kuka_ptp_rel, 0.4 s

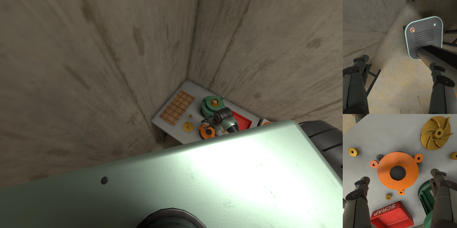R joints -23 22 108 20 -84 -7, 294 -334 96, 0 0 -100, 97 25 0, 126, tips 0 -76 146, 12 74 147, -12 74 147. L joints -58 10 116 6 -58 80, 69 275 53, 0 0 -100, -27 -96 0, 126, tips 0 75 146, 12 -74 147, -12 -74 147. Torso joints 907. Base. Camera 110 -15 867, 42 -10 -90, -23 -97 0

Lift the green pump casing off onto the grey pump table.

R: PTP_REL {A1 7.11, A2 4.88, A3 9.38, A4 6.05, A5 -14.80, A6 5.65}
L: PTP_REL {A1 0.00, A2 -0.06, A3 0.03, A4 -0.06, A5 -0.04, A6 -0.02}
